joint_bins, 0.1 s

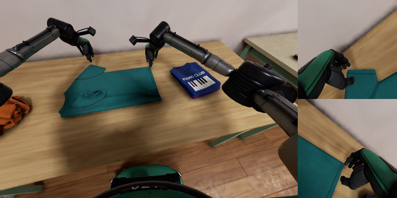R joints 80 18 -69 66 45 -66 40, 683 -50 76, -1 0 -100, 99 13 -1, 33, tips 15 23 124, 21 71 125, 4 71 125, -12 71 122, -28 73 110. L joints 86 32 -74 49 62 -55 25, 740 290 81, 0 -1 -100, -100 -10 0, 32, tips 15 -24 125, 21 -70 125, 4 -70 125, -12 -71 121, -28 -73 109. Torso joints 222. Base. Camera 145 -5 462, 59 -5 -81, -7 -100 1

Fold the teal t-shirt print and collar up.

128 124 128 121 127 131 126 88 128 128 128 128 128 128 128 128 128 128 128 128 128 128 128 127 127 129 122 129 131 123 84 128 128 128 128 128 128 128 128 128 128 128 128 128 128 128 128 128 128 128
